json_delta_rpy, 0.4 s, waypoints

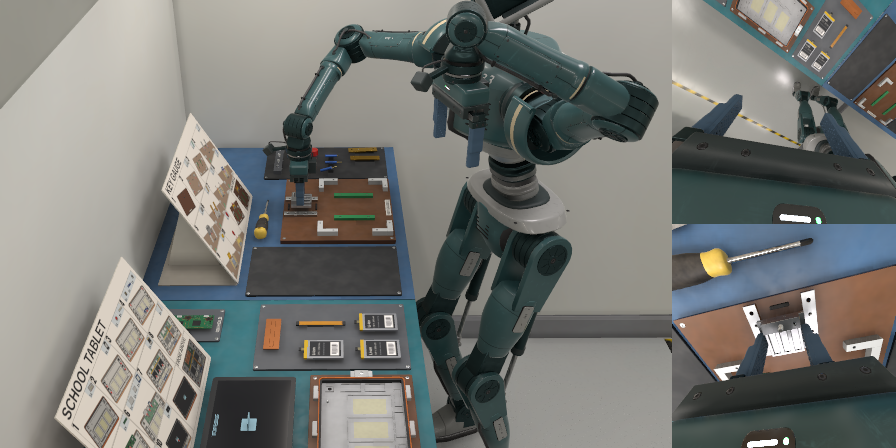R 420 -337 46, 0 0 -100, -34 -94 0, 47. L 360 379 521, 0 0 -100, 0 -100 0, 110. Base. Camera 960 1428 1109, -29 -80 -53, -94 34 0

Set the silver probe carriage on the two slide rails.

{"right": {"position": {"x": -2.2, "y": 0.4, "z": -10.4}, "rotation": {"roll": 3.6, "pitch": -1.5, "yaw": 0.0}, "grip": 0.34}, "left": {"position": {"x": -0.1, "y": 0.1, "z": 0.0}}, "base": {"forward": -0.1, "left": 0.0, "turn_left": 0.0}}
